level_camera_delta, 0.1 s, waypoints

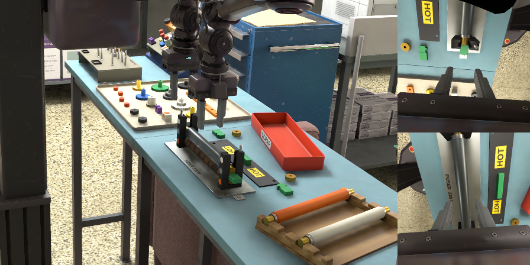R 64 586 1517, 0 100 0, 91 0 41, 41. L -8 569 1672, 0 100 0, -91 0 -41, 38. Base. Camera 706, 2 37 93, 100 -6 0

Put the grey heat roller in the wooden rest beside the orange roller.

R498539501500500500500 L501499499500500500500 B500500500
